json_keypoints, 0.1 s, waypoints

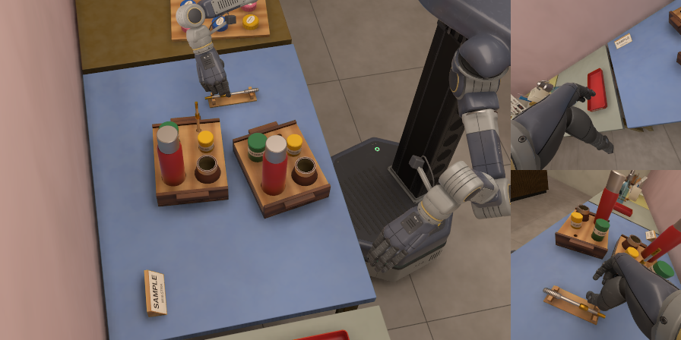R 535 -252 94, -28 10 -95, 30 95 1, 15, tips 15 26 124, 16 68 125, 6 44 75, -10 40 66, -21 39 59. L 486 461 261, 0 0 -100, -100 0 0, 96, tips 15 12 123, 21 -106 124, 4 -106 125, -13 -107 122, -28 -104 102. Base. Camera 1120 920 1657, -28 -47 -84, -87 49 1
{"right": {"points": [569.2, -263.2, 208.4, 530.1, -268.3, 93.7, 540.4, -235.2, 94.0], "thumb": [15.0, 26.0, 124.0], "index": [15.5, 67.8, 125.1], "middle": [6.3, 43.5, 74.8], "ring": [-9.7, 40.2, 66.5], "little": [-21.1, 38.9, 59.4]}, "left": {"points": [486.0, 461.4, 381.5, 427.7, 461.2, 261.7, 543.7, 461.3, 261.3], "thumb": [15.0, 12.0, 123.1], "index": [21.1, -105.6, 124.2], "middle": [4.0, -106.2, 125.3], "ring": [-12.6, -106.9, 121.5], "little": [-28.2, -104.4, 102.2]}, "base": [0.0, 0.0, 0.000]}

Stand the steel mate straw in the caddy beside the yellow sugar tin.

{"right": {"points": [564.9, -296.0, 178.0, 522.8, -301.1, 64.4, 533.1, -267.6, 64.4], "thumb": [15.1, 25.6, 124.1], "index": [15.4, 68.3, 125.5], "middle": [6.9, 43.5, 74.4], "ring": [-9.8, 39.5, 66.0], "little": [-20.9, 38.9, 59.4]}, "left": {"points": [486.1, 461.9, 381.6, 427.8, 461.6, 261.7, 543.8, 461.8, 261.5]}, "base": [0.3, 0.4, 0.000]}
